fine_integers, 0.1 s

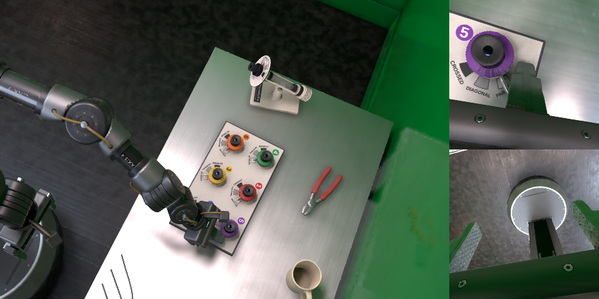R 457 21 327, 0 0 -100, 0 -100 0, 110. L 823 235 40, 57 1 -82, 2 -100 0, 0. Camera 836 -121 1521, -6 38 -92, 91 39 10
45654,2070,32683,31412,5,-1,11000,82293,23527,4044,-29919,-332,-9456,0

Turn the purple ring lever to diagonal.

45653,2094,32680,31413,3,-7,11000,81498,23797,4016,-29904,-334,-9480,0
